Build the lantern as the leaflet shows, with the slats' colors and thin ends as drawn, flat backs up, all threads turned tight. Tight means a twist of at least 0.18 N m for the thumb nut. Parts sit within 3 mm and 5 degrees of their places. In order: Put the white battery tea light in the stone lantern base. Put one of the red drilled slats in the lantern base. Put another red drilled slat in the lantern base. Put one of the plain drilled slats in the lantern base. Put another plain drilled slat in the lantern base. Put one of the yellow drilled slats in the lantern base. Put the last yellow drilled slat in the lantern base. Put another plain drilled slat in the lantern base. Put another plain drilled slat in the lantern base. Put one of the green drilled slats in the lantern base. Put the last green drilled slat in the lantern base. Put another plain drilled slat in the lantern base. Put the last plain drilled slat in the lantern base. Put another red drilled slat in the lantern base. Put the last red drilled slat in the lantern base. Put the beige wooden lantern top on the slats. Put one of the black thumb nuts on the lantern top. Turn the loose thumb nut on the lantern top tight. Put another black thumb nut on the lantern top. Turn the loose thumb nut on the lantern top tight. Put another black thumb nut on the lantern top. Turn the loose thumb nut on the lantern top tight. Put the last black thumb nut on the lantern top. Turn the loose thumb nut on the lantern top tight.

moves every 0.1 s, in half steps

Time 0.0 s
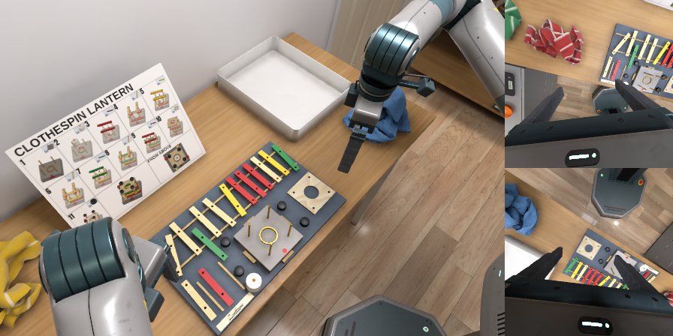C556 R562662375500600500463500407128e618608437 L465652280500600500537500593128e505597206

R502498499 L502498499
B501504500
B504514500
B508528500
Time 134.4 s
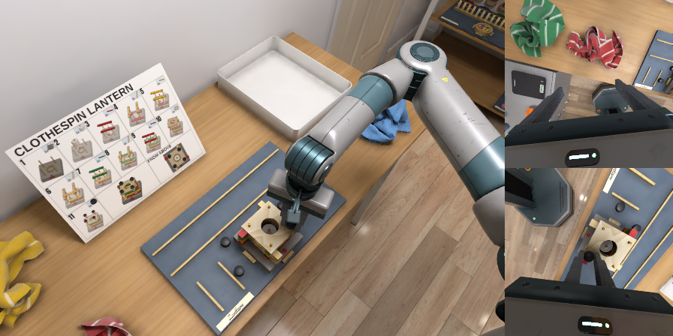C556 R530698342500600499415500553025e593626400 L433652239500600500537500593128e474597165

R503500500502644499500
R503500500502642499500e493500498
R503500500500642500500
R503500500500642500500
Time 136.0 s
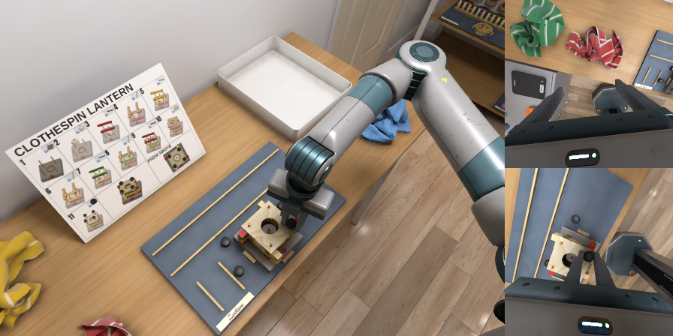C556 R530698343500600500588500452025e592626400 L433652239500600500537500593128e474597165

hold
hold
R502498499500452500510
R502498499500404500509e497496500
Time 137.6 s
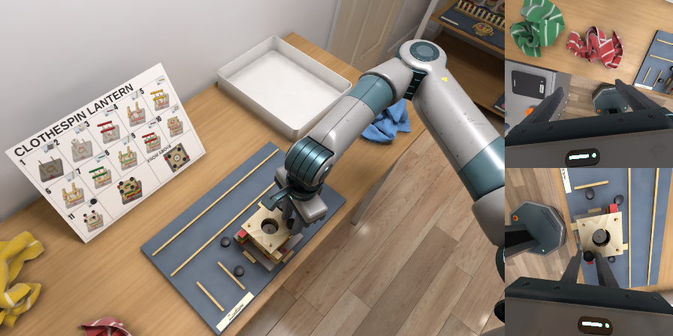C556 R530698343500600500453500588034e592626400 L433652239500600500537500593128e474597165

R503498497500354500500
R502498499500354500500e497502500
R502498499499352498500
R502498499499352498500
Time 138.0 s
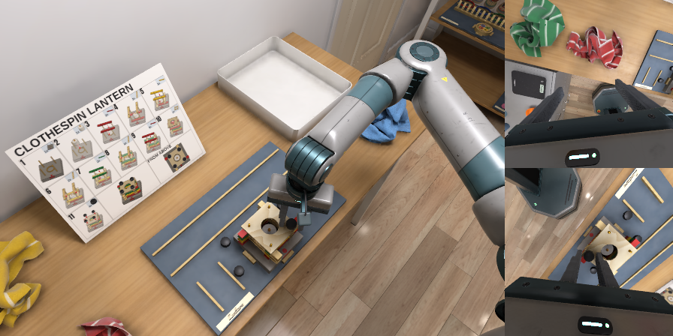C556 R530698343500600500401500511034e592626400 L433652239500600500537500593128e474596165

R502500499499352498500e497498500
R502498499500354500500
R502498499500354500500
R503498497500354500500e493500498
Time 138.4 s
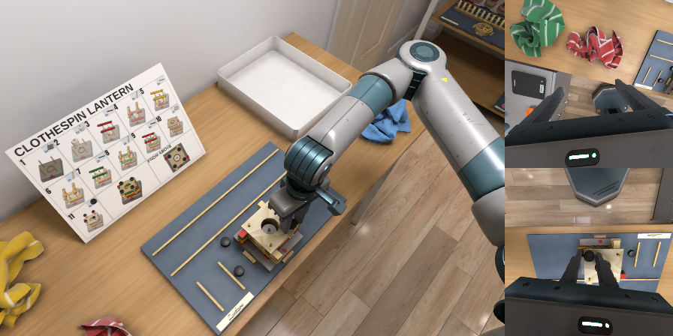C556 R530698343500600500426500432034e592626400 L433652239500600500537500593128e474597165

R503498497500354500500
R502498499500354500500
R502500499500354500500e497500500
R502498499500360500500
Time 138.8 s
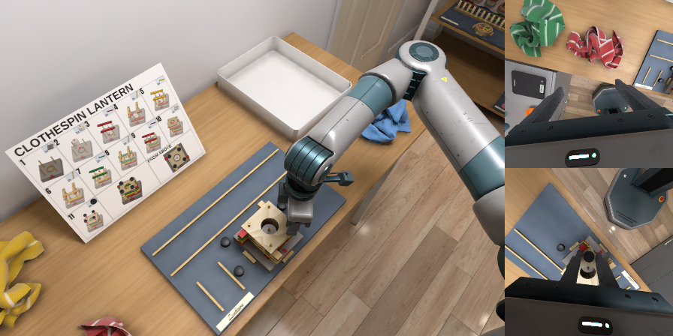C556 R530698343500600500492500400034e592626400 L433652239500600500537500593128e474596165

R502498499500392500500
R500498497500440500466
R502500499500514500500
R502500499500578500500
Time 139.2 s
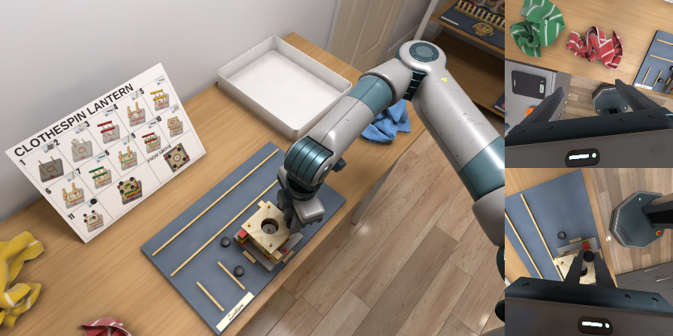C556 R530698343500600500535500406026e592626400 L433652239500600500537500593128e474597165

R502500499500622500500e496500498
R502500499500638500500
R502500499500642500500
R502500499500642500500e496502498
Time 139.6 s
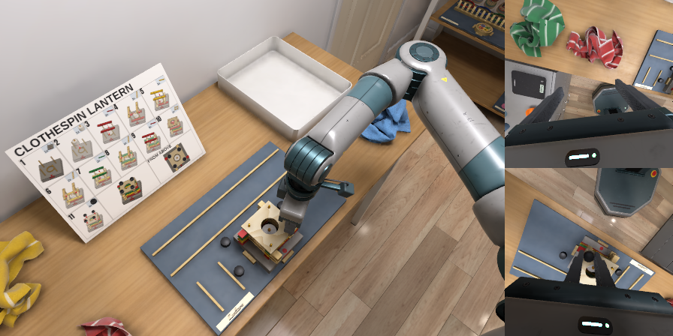C556 R530698342500600500454500411026e592626400 L433652239500600500537500593128e474596165

R502500499500642500500 Le496508508
R502500499500642500500e495494497
R502500499500642500500
R502500499500642500500
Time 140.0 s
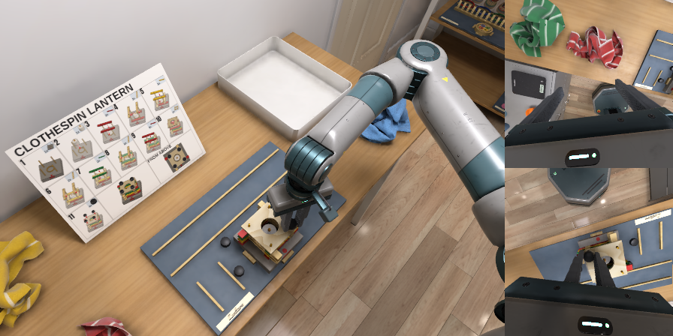C556 R530698342500600499403500475026e593626400 L433652239500600500537500593128e474597165

R502500499502642499500
R503500500502642499500
R503500500502642499500e493496498
R503500500500642500500
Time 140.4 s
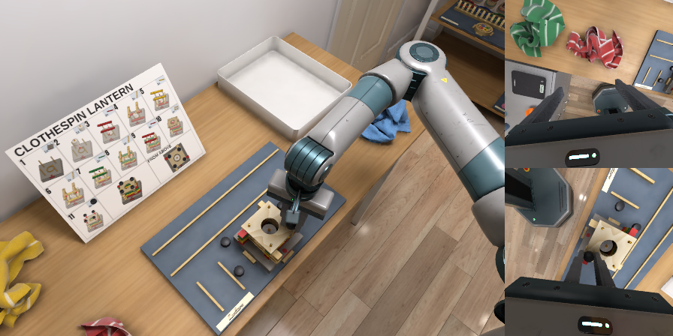C556 R530698342500600500416500554026e592626400 L433652239500600500537500593128e474597165

R503500500500642500500
R503500500500642500500
R503500500500642500500e496502498
R503498500500642500500
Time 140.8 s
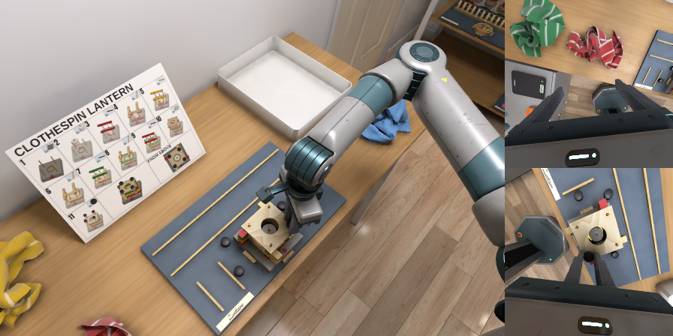C556 R530698342500600500473500596026e593626400 L433652239500600500537500593128e474597165

R503498500500642500500
R503498497500642500500e497500500
R503498497500640500500
R503498497500640500500
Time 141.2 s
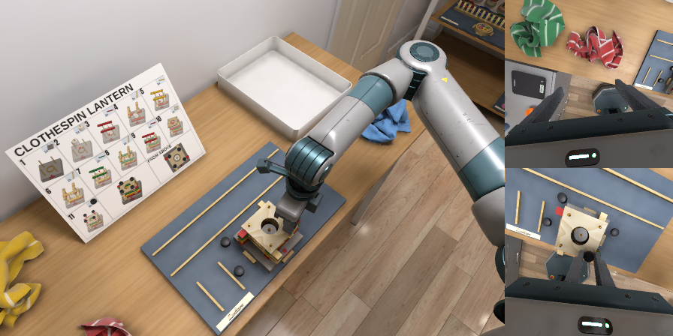C556 R530698343500600500561500579026e593626400 L433652239500600500537500593128e474597165

R503498497500642500500e492498496
R503498497500642500500
R503498497500642500500
R503498497500642500500
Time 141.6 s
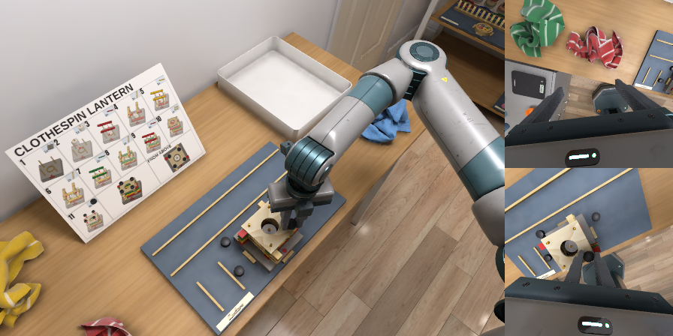C556 R530698343500600500600500508026e593626400 L433652239500600500537500593128e474597165

R503498497500640500500e492502496
R503498497500608500500
R502498499500564500500
hold
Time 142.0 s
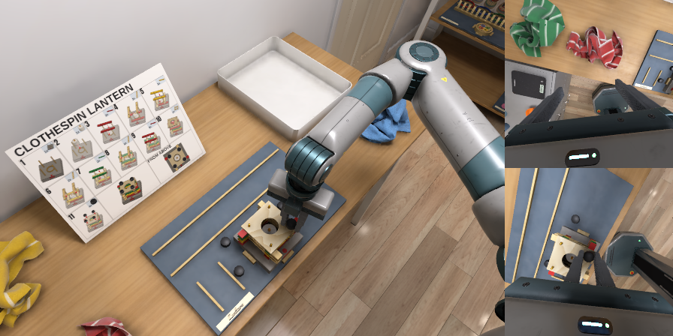C556 R530698343500600500589500454026e592626400 L433652239500600500537500593128e474597165

hold
hold
R502498499500452500510
R502498499500404500509e496498498
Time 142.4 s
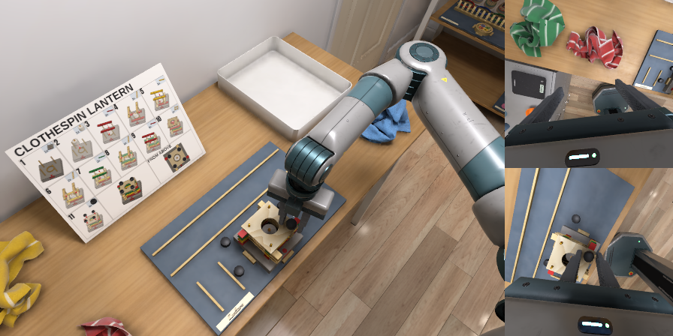C556 R530698343500600500593500463036e592626400 L433652239500600500537500593128e474597165

R502498499500366500500
R502498499500356500500
R503498497500354500500e497498500
R502498499500354500500
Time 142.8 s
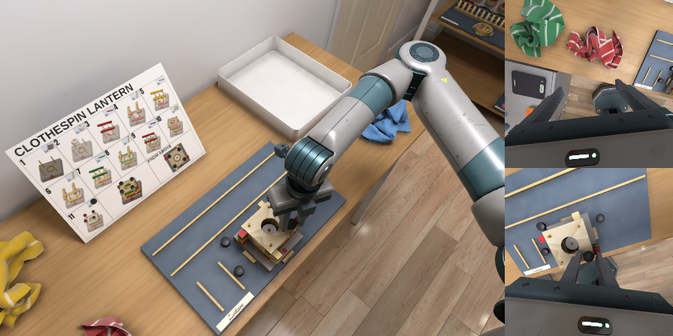C556 R530698343500600500590500543035e592626400 L433652239500600500537500593128e474597165

R502498499500354500500
R502500499500354500500
R500498497500352500500e496500498 Le498506507
R500498497500352500500
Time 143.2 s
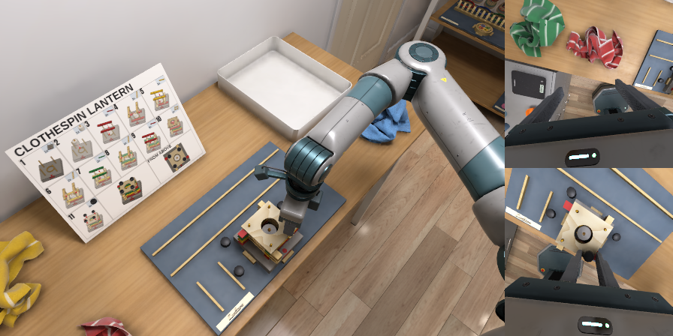C556 R530698343500600500526500597035e592627400 L433652239500600500537500593128e474597165

R502498499500352500500
R502498499500354500500e496498498
R503498497498354501500
R503498497498354501500
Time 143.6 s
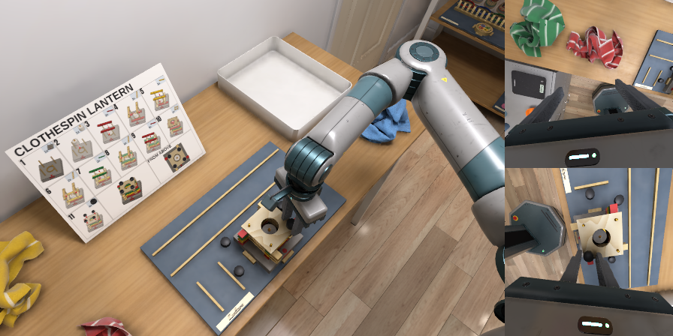C556 R530698342500600500444500583035e592626400 L433652239500600500537500593128e474598165

R503498497500354500500e496498498
R502498499500354500500
R502498499500352500500
R502498499500352500500
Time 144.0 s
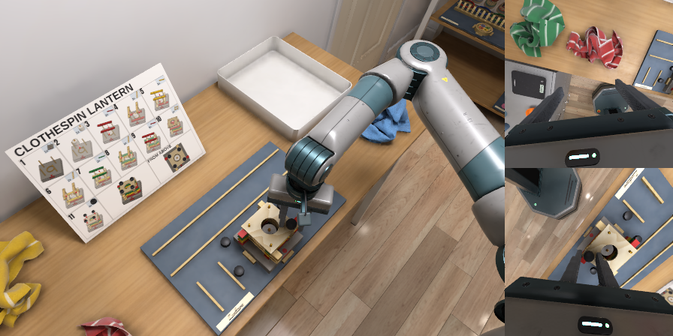C556 R530698342500600500402500522035e593626400 L433652239500600500537500593128e474597165

R502498499500354500500e497500500
R502498499500354500500
R502498499500354500500
R502498499500352500500e492498496
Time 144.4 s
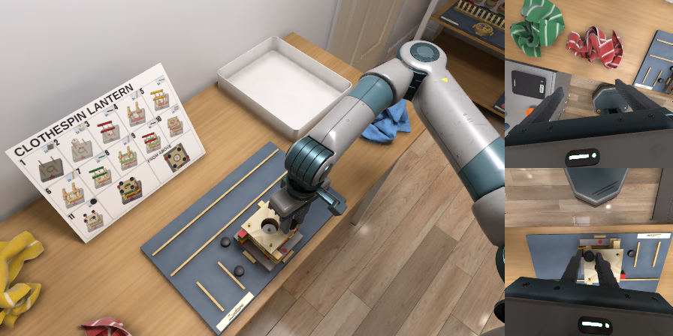C556 R530698342500600500426500432035e593626400 L433652239500600500537500593128e474597165

R502498499500352500500
R502498499500354500500
R502500499500354500500
R502500499500360500500e493502498
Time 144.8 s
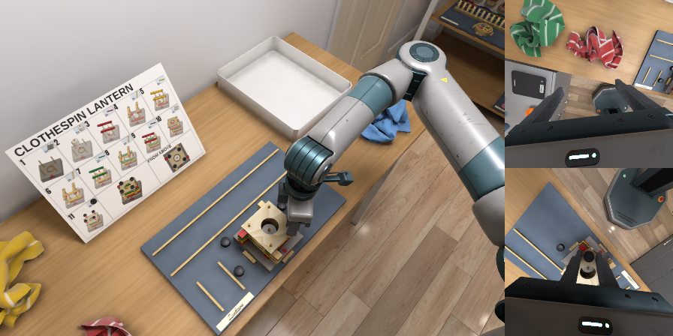C556 R530698343500600500503499400035e593627400 L433652239500600500537500593128e474597165

R502498499500394500500
R502498499500440500466
R502498499501516502500
R502498499501578502500
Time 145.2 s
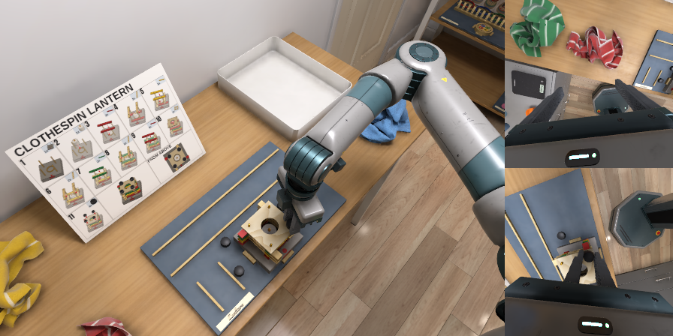C556 R530698343500600500529500404026e592626400 L433652239500600500537500593128e474597165

R502498499501622502500e496498498 Le499502506
R502498499502638499500
R502498499502642499500
R502498499502642499500e493500498
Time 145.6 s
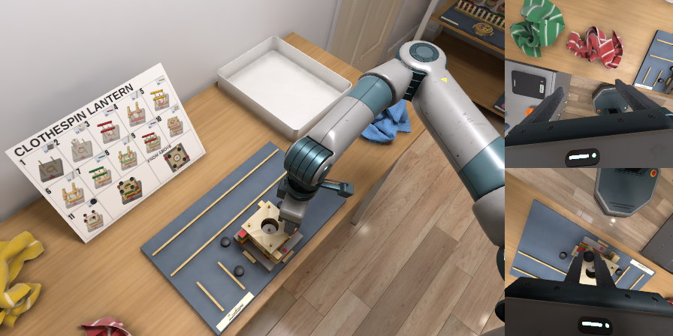C556 R530698342500600500453500412026e592626400 L433652239500600500537500593128e474597165

R502498499500640500500
R502498499500640500500
R502498499502642499500e493498498
R502498499502642499500
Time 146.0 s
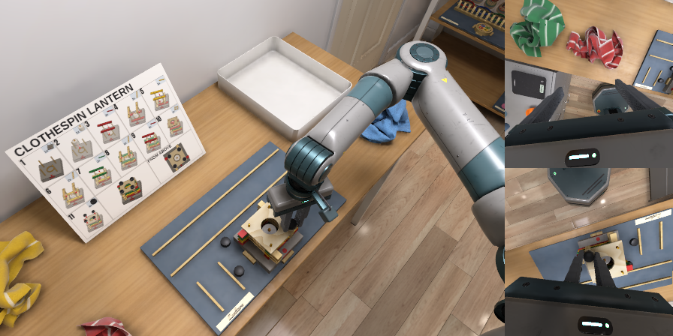C556 R530699342500600499403500475026e593627400 L433652239500600500537500593128e474597165

R502498499502642499500
R502498499502642499500e494498499
R502498499500642500500
R502498499500642500500
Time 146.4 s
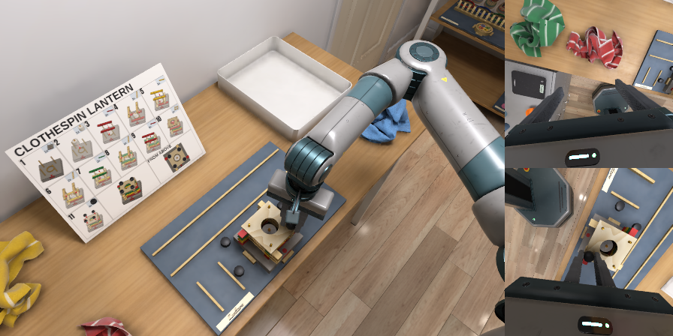C556 R530699342500600500411500545026e592626400 L433652239500600500537500593128e474597165

R502498499500642500500
R502498499500642500500e497502500
R502498499500642500500
R502498499500642500500e496494498
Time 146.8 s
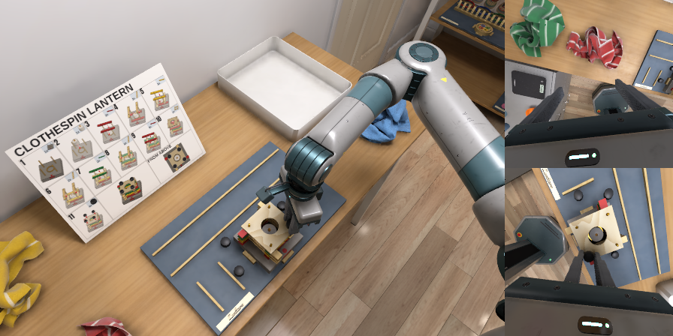C556 R530699342500600500483500599026e592627400 L433652239500600500537500593128e474597165

R502498499500642500500
R502498499500642500500
R502498499500640500500
R503498497500640500500e497498500
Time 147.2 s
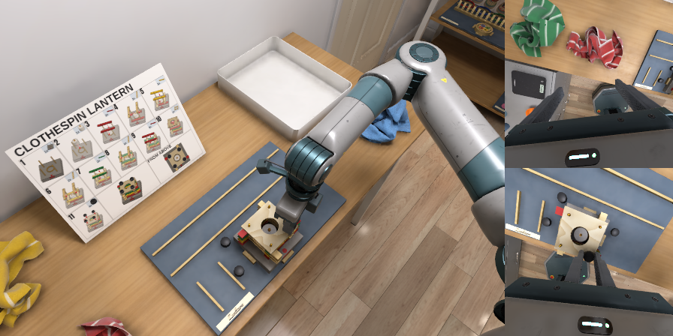C556 R530699343500600500561500579026e592627400 L433652239500600500537500593128e474597165

R503498497500642500500
R503498497500642500500
R503498497500642500500
R503498497500642500500e497500500
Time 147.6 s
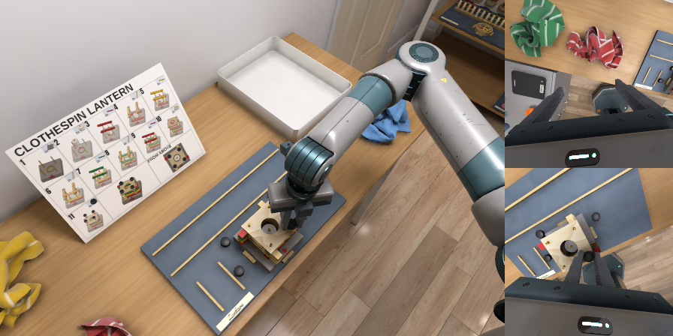C556 R530699343500600500600500508026e592627400 L433652239500600500537500593128e474597165

R503498497500640500500
R502498499500608500500
R502498499500564500500
hold
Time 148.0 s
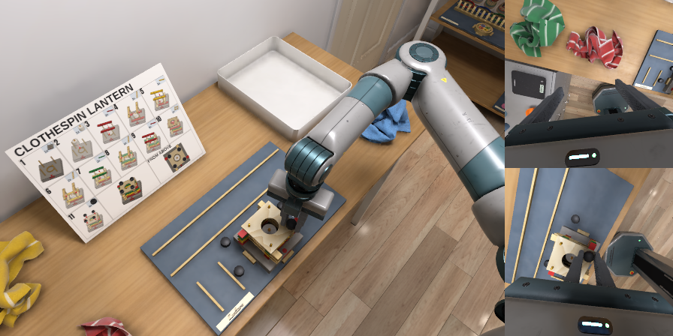C556 R530699343500600500589500454026e592627400 L433652239500600500537500593128e474597165

hold
hold
R502498499500452500510
R502498499500404500508e497496500
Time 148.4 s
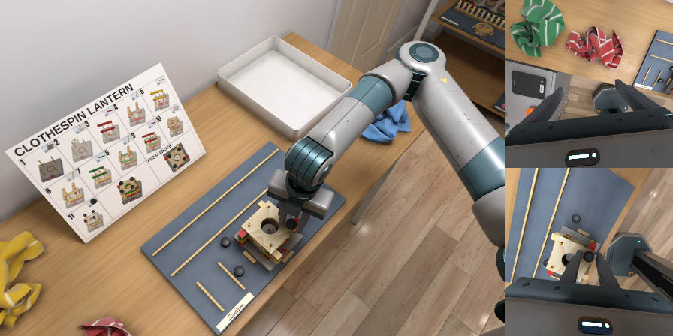C556 R530699343500600500590500456037e592627400 L433652239500600500537500593128e474597165

R502498499500366500500
R502498499500356500500
R502498499500354500500
R502498499500354500500e496498498 Le499502506
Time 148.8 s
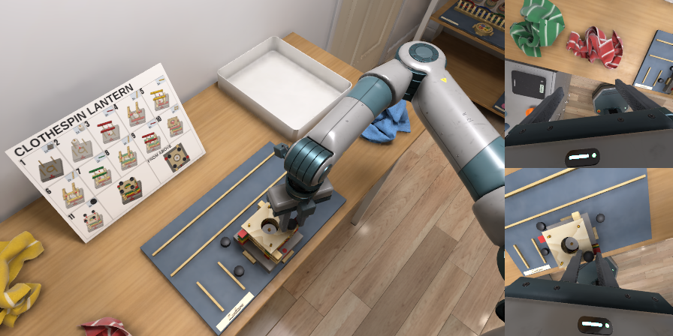C556 R530699343500600500590500543034e592627400 L433652239500600500537500593128e474597165

R502498499500354500500
R503498497500354500500
R502498496500352500500
R503498497500352500500e497500500
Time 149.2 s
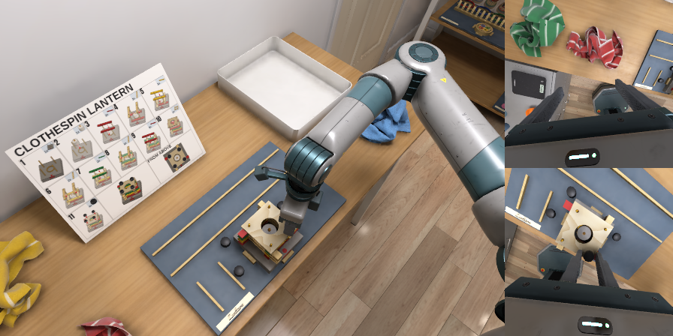C556 R530699342500600500526500597034e592627400 L433652239500600500537500593128e474597165

R502498499498352501500
R502498499498354501500
R502498499500354500500e497498500 Le498502507
R502498499500354500500
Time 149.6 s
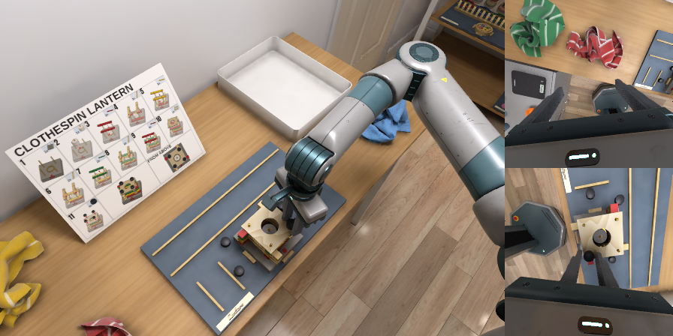C556 R530699343500600500444500583034e593627400 L433652239500600500537500593128e474596165

R502498499500354500500
R500498497500354500500e497498500
R502498499500354500500
R502498499500352500500
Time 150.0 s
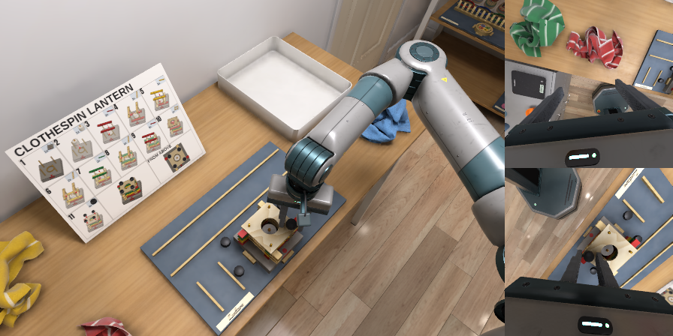C556 R530699342500600500403500522034e592626400 L433652239500600500537500593128e474597165

R502498499500352500500
R502498499500354500500e497500500
R502498499500354500500
R502498499500354500500
